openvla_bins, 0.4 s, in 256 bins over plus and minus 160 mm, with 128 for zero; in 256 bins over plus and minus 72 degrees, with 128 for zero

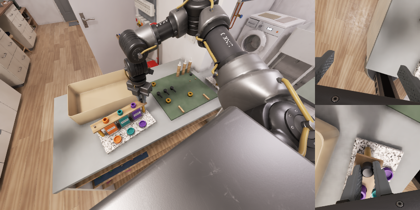R -84 -28 611, 0 60 80, 92 32 -24, 20. L -561 110 339, 0 60 80, 83 -45 34, 110. Base. Head -34 53. Camera 605, 0 -60 -80

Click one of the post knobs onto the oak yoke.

128 131 131 128 128 128 0 128 128 128 128 128 128 255 128 128 128 128 128
